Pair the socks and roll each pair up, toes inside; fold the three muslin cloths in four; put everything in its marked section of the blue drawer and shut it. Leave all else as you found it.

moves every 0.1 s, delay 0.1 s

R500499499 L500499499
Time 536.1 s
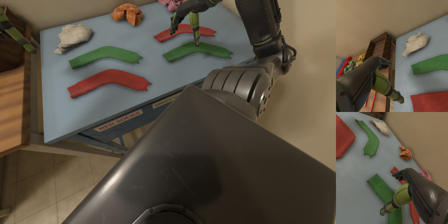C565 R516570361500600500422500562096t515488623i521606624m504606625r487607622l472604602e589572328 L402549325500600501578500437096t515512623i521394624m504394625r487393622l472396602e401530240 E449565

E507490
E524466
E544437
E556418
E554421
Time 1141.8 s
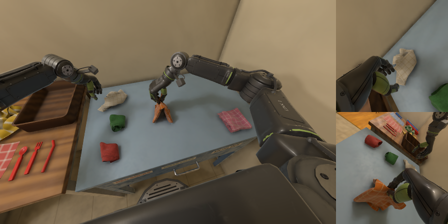C552 R491609353504600500401504487000t516537624i522550626m507550625r488547622l472549609e578564323 L407607362502599486509486401037t515480624i521427625m504427625r487426622l473425610e387548271 E485552

R519482506500511496500
R522485507500512496500
R525487508499514496500
R527489509499516496500
R527491510500516496500
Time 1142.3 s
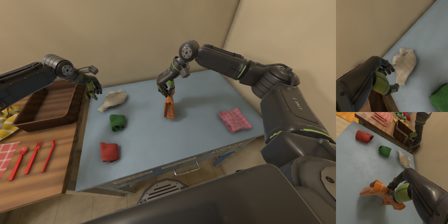C552 R502600357511599498401511509000t516537624i522550626m507550625r488547622l472549609e585558321 L407607362502599486509486401037t515480624i521427625m504427625r487426622l473425610e387548271 E485552

R527493510500516497500
R526494510500516497500
R527495511500516497500e513493493
R526496510500516498500e514492492
R525497510500516499500
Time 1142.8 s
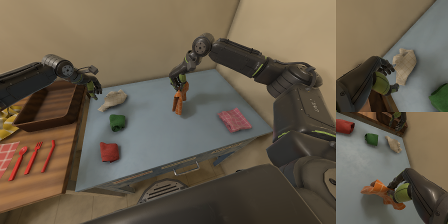C552 R517597363515599493409517538000t516537624i522550626m507550625r488547622l472549609e593554317 L407607362502599486509486401037t515480624i521427625m504427625r487426622l473425610e387548271 E485552

R525498511500516499500
R524499512500516499500
R524499511500517500500
R523500510500516500500
R521499510501514500500
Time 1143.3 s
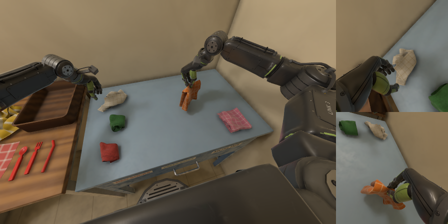C552 R531597370513598487427518566000t515537624i522550626m507550625r488547622l472549609e601553312 L407607362502599486509486401037t515480624i521427625m504427625r487426622l473425610e387548271 E485552

R518499509501512499500
R516499507500511499500
R513500505500509500500
R510499504500507500500
R507499502500505500500
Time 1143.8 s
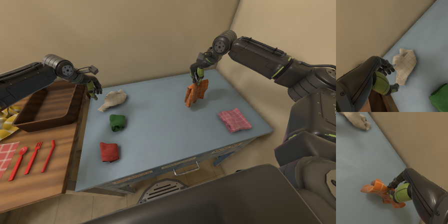C552 R540597374510598486442518579000t515537624i522550626m507550625r488547622l472549609e604553310 L407607362502599486509486401037t515480624i521427625m504427625r487426622l473425610e387548271 E485552

R504499501
hold
R500498499
hold
R500498499500501500500
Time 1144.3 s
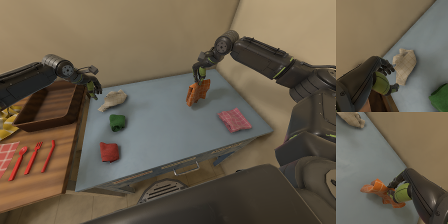C552 R542597375510598485445518582000t515537624i522550626m507550625r488547622l472549609e604553310 L407607362502599486509486401037t515480624i521427625m504427625r487426622l473425610e387548271 E485552

R500499499
hold
hold
hold
R499499498
